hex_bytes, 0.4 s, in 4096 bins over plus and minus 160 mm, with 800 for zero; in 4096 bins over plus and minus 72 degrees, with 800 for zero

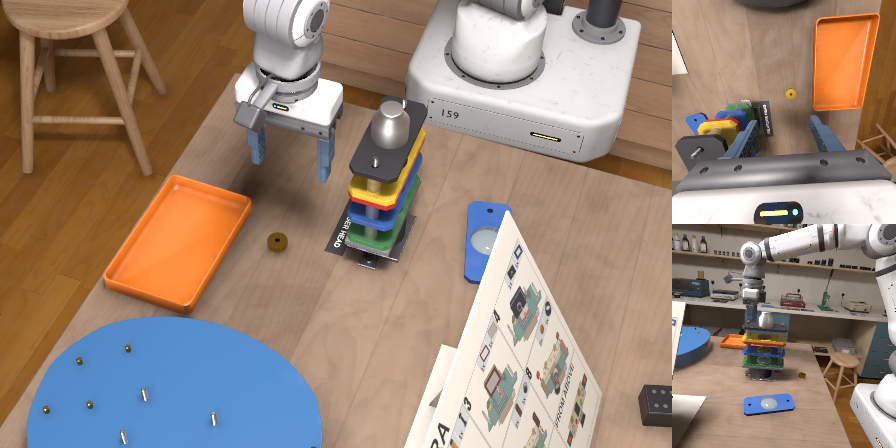R -40 855 816, 0 100 -1, -94 0 35, 72. Camera 1011, 1 76 64, 100 -2 0

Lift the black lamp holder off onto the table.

6B55BA418800800800584
